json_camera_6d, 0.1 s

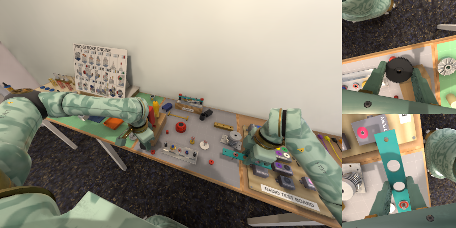R 294 171 445, -1 71 71, -34 66 -67, 27. L -117 133 510, 0 70 71, -70 -51 50, 45. Base. Head 20 45. Camera 560, 0 -71 -71
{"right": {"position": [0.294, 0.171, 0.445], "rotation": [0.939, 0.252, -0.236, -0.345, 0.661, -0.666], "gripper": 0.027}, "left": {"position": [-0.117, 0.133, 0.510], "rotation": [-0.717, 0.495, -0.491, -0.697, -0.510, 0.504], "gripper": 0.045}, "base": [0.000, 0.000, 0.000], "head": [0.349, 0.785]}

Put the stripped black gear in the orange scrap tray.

{"right": {"position": [0.294, 0.171, 0.445], "rotation": [0.939, 0.251, -0.236, -0.345, 0.662, -0.666], "gripper": 0.000}, "left": {"position": [-0.169, 0.117, 0.526], "rotation": [-0.502, 0.614, -0.609, -0.865, -0.357, 0.352], "gripper": 0.035}, "base": [0.000, 0.000, 0.000], "head": [0.348, 0.785]}
